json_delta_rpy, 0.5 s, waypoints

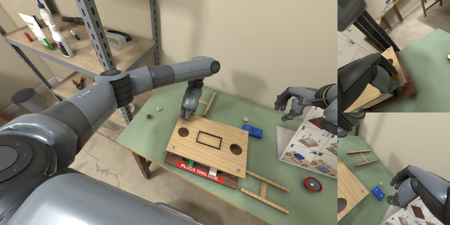R 543 -238 1083, -2 -1 -100, 98 22 -2, 30, tips 17 24 123, 26 70 124, 6 70 125, -13 40 67. L 538 91 929, -1 0 -100, 100 7 -1, 16, tips 17 -31 123, 25 -64 125, 6 -64 125, -13 -42 57. Base. Camera 120 25 1493, 56 20 -80, 34 -94 0

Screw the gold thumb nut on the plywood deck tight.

{"right": {"position": {"x": -0.2, "y": -0.5, "z": -0.1}, "thumb": {"thumb_x": 0.4, "thumb_y": 0.0, "thumb_z": 0.0}, "index": {"index_x": 0.3, "index_y": -0.8, "index_z": 0.0}, "middle": {"middle_x": 0.0, "middle_y": -0.1, "middle_z": 0.0}, "ring": {"ring_x": -0.2, "ring_y": 0.1, "ring_z": -0.2}}, "left": {"position": {"x": -1.0, "y": -1.1, "z": 4.4}, "rotation": {"roll": 0.4, "pitch": -0.6, "yaw": 11.5}, "grip": 0.21, "thumb": {"thumb_x": 0.4, "thumb_y": 2.5, "thumb_z": 0.2}, "index": {"index_x": 0.1, "index_y": -3.0, "index_z": -0.1}, "middle": {"middle_x": 0.0, "middle_y": -2.0, "middle_z": 0.0}, "ring": {"ring_x": 0.0, "ring_y": 0.8, "ring_z": -0.1}}}
